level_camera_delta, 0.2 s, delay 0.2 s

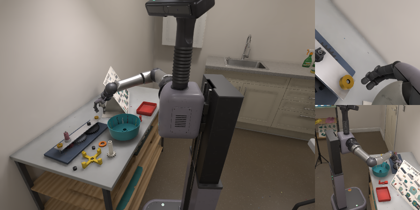R -352 581 970, 1 100 0, -91 1 41, 42, tips 12 12 104, 20 66 106, 6 67 105, -8 34 55. Base. Camera 688, 2 47 88, 100 -3 0

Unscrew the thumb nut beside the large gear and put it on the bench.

R470499490501522500500t500500500i500500500m500500500r500500499 B500500500
